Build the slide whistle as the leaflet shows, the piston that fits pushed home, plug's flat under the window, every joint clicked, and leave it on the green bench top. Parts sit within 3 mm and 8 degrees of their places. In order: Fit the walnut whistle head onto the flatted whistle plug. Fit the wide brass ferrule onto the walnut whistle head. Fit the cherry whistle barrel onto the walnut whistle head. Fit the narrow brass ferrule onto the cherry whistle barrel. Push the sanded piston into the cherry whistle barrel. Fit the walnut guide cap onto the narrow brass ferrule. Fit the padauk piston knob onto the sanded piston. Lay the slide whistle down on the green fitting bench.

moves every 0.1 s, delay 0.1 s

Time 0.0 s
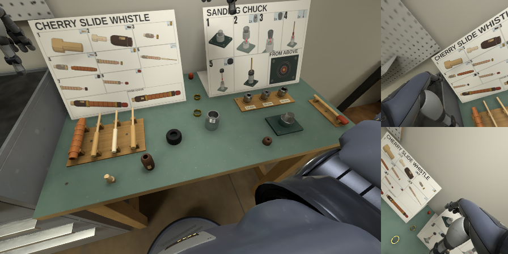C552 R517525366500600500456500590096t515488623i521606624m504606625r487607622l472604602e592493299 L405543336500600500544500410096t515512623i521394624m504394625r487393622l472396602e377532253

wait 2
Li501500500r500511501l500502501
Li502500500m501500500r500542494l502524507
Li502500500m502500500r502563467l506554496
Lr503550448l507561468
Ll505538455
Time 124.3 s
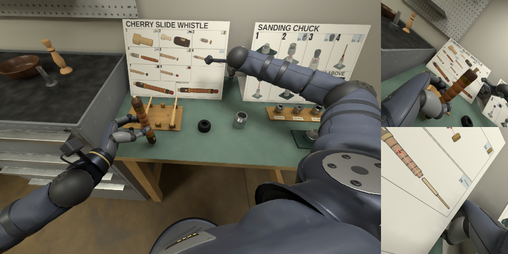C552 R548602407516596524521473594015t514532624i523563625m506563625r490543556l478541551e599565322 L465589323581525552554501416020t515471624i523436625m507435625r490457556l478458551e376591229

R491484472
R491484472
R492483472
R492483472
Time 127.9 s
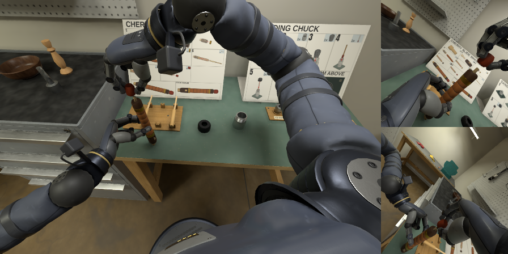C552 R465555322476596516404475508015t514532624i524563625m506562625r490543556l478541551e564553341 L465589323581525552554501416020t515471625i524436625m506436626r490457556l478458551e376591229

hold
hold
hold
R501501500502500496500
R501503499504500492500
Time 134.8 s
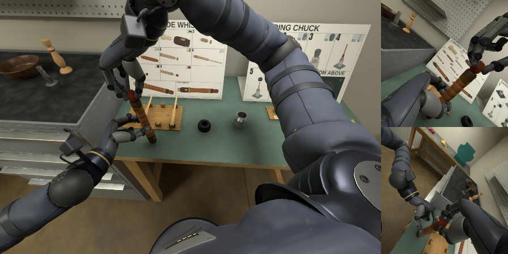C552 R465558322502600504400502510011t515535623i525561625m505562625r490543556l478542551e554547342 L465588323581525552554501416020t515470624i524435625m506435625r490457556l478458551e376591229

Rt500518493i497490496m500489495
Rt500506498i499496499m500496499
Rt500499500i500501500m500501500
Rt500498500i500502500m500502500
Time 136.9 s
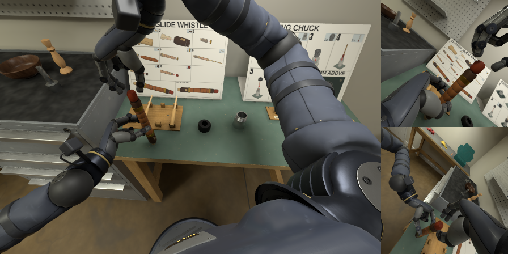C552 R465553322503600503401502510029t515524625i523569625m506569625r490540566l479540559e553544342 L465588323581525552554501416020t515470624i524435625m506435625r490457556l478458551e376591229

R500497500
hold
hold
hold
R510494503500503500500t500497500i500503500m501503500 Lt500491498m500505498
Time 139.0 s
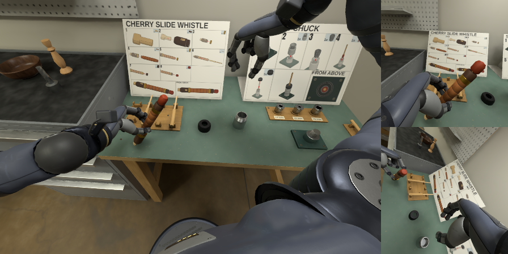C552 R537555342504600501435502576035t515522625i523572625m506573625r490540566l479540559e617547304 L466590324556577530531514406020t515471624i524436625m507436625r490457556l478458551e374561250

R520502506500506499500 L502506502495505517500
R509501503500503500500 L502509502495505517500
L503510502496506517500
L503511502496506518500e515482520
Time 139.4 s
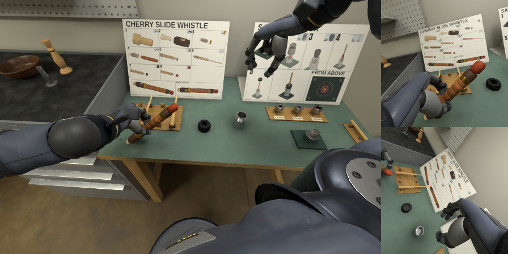C552 R547556345504600500444503583035t515522625i523572625m506573625r490540566l479540559e622547294 L466594324536591520520514403020t515471624i524436625m507436625r490457556l478458551e378552259

Re499501502 L503511502495505518500e517481522
L503511502495505517500e520484521
L504512501495505517500
L504513501495505517500
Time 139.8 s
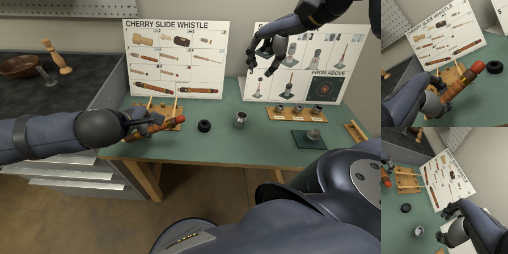C552 R547556345504600500444502583035t515522625i523572625m506573625r490540566l479540559e622547294 L466599325512599512508511401020t515471624i524436625m507436625r490457556l478458551e386545267

L504512502496505517500
L503513501496505518500
L503513501496505517500
L503513501496505514500
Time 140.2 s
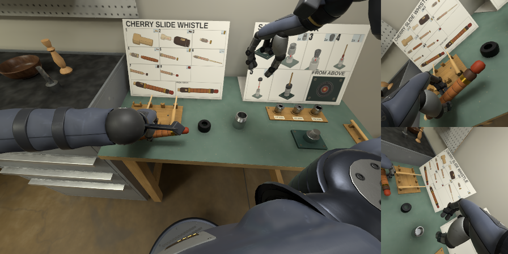C552 R547556345504600500444503583035t515522625i523572625m506573625r490540566l479540559e622547294 L467605325487599505498505400020t515471624i524436625m507436625r490457556l478458551e396541276

L502514501497504511500e519497512
L501514500498502507500e512500508
L501512500e508503505
L500509499e503504502
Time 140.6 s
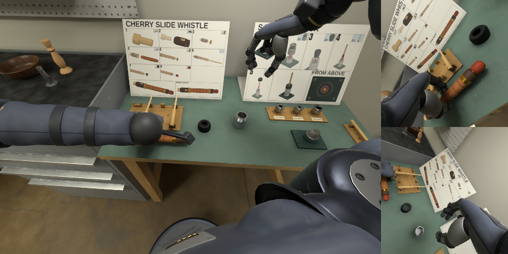C552 R547556345504600500444502583035t515522625i523572625m506573625r490540566l479540559e622547294 L467611326470595502492500400020t515471624i524436625m507436625r490457556l478458551e404540281

L500505500e501505501
L500503500e499504500
hold
hold
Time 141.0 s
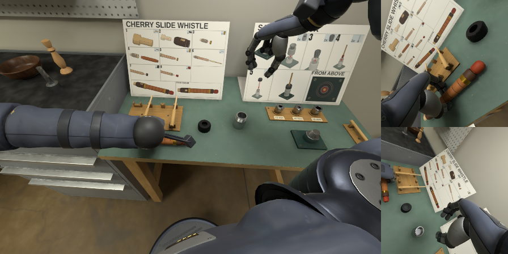C552 R547557345504600500444502583035t515522625i523572625m506573625r490540566l479540559e622547294 L467614326470595502492500400020t515471624i524436625m507436625r490457556l478458551e404542282

hold
Lt500495499i500502500m500503499
Lt501500500i500499500m500501500
Lt500501500i500498500m500498500
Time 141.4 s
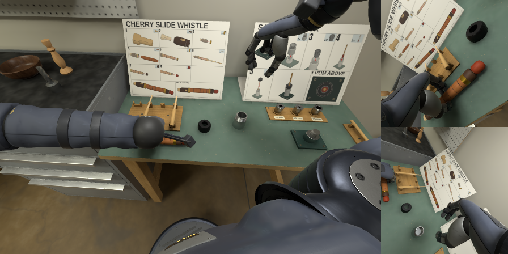C552 R547556345504600500444502583035t515522625i523572625m506573625r490540566l479540559e622547295 L467614326470595502492500400020t515471624i524435625m507436625r490457556l478458551e404542282

Lt500503500i500497500m500497500
Lt500504500i500496500m500496500
Lt500506500i500493500m500494500r500501502l500501501
Li500492501r500500504l500502504
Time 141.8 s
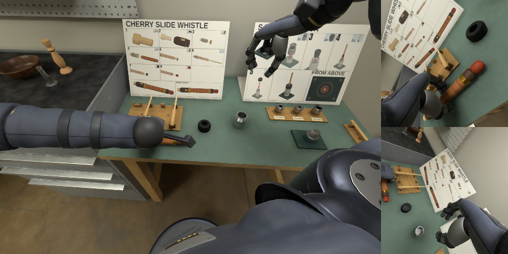C552 R547556345504600500444502583035t515522625i523572625m506573625r490540566l479540559e622547294 L467614326470595502492500400026t515474624i524433625m507433625r490457556l478458551e404542282

Li500493501r500502506l500501503
Li500494501r500501503l501501505
Lr500500502l501501504
Lm499500500r500500502l501501504
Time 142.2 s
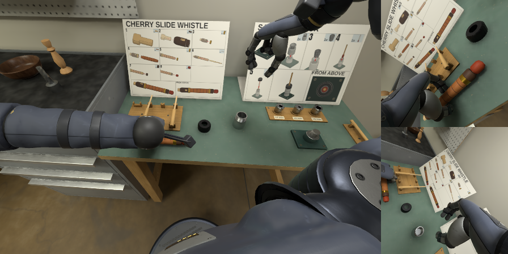C552 R547556345504600500444502583035t515522625i523572625m506573625r490540566l479540559e622547295 L467614326470595502492500400037t515478624i523425625m507428625r490459562l478460555e404542282

Ll500500502
Lr500500502
Lr500500502l500500501
L501494500i501499500
L503482499r500501501
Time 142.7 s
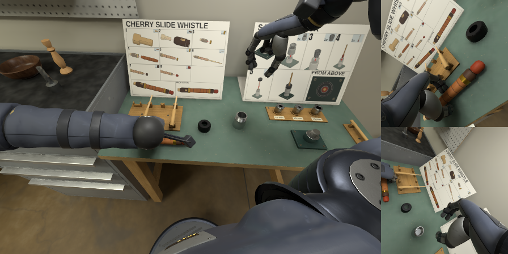C552 R547556345504600500444502583035t515522625i523572625m506573625r490540566l479540559e622547295 L467614326470595502492500400038t515479624i523424626m506428625r490459564l478461559e404542282

L503468496i500503500r500501501
L501458489i500504500e495473492
L499453483i500504500e494469489
L496454480e492471486
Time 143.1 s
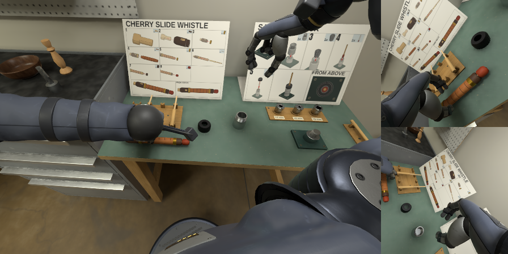C552 R547556345504600500444503583035t515522625i523572625m506573625r490540566l479540559e622547294 L468602323470595502492500400037t515479624i524425626m506428625r490460566l479461560e403535280

L496462482
L497474487
L498485493
hold
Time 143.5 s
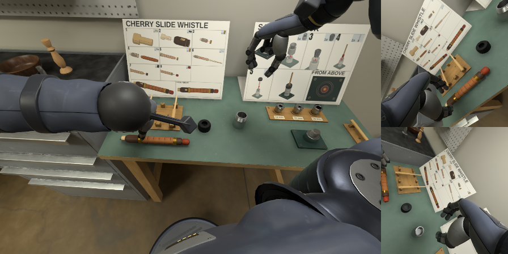C552 R547556345504600500444502583035t515522625i523572625m506573625r490540566l479540559e622547295 L467585316470595503492500400036t515479624i524428626m506428625r490460566l479461560e400525275

hold
L500500500
hold
hold
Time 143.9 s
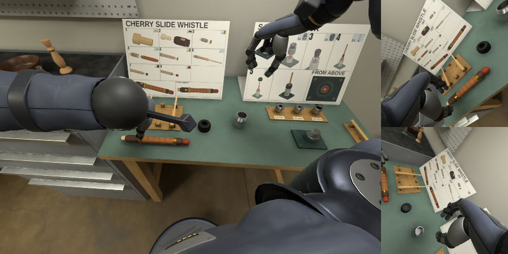C552 R547556345504600500444502583035t515522625i523572625m506573625r490540566l479540559e622547295 L466584315470595502492500400036t515479624i524428626m506428625r490460566l479461560e400524274

hold
hold
hold
hold
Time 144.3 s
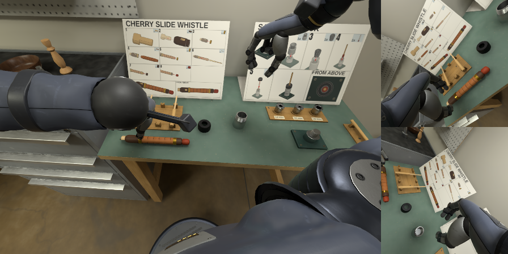C552 R547556345504600500444502583035t515522625i523572625m506573625r490540566l479540559e622547295 L466584315470595502492500400036t515479624i524428626m506428625r490460566l479461560e400524274

hold
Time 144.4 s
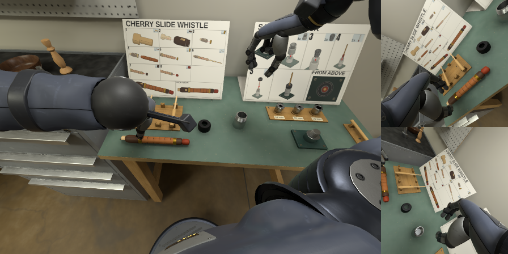C552 R547556345504600500444502583035t515522625i523572625m506573625r490540566l479540559e622547295 L466584315470595502492500400036t515479624i524428626m506428625r490460566l479461560e400524274

hold
hold
hold
hold
hold
hold
hold
hold
hold
hold
hold
hold
hold
hold
L500500500
done
